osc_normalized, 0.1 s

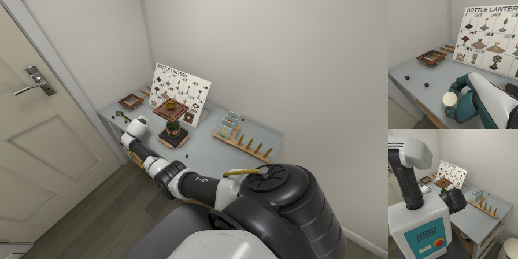R 716 -178 773, 51 29 -81, 50 -87 0, 31, tips 15 22 124, 24 68 126, 6 67 125, -10 41 61, -21 40 55. Base. Head -41 46. Camera 86 -55 1400, 47 -46 -75, -66 -75 4

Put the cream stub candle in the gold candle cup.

[-0.007, -0.006, 0.139, -0.004, -0.006, 0.006, 0.66, 0.000, 0.000, 0.000, 0.000, 0.000, 0.000, 0.000, 0.000, 0.000, 0.000, 0.000, -0.006, -0.003, -0.001, -0.011, 0.000, 0.000, 0.000, 0.000, 0.000]
